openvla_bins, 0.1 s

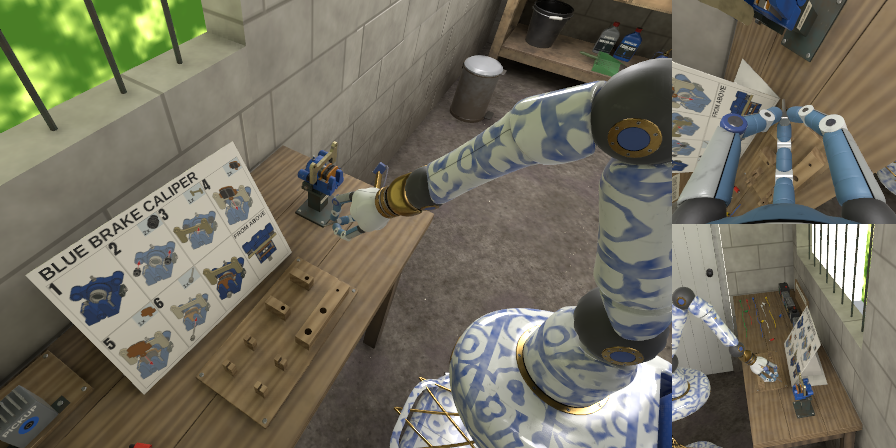R 6 -7 858, -59 21 78, 59 77 24, 7, tips 0 -11 146, 10 7 147, -10 6 146. Base. Camera 786, 5 -65 -76

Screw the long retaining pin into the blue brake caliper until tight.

134 122 136 142 111 139 0 128 128 129 129 129 129 127 129 129 128 128 128
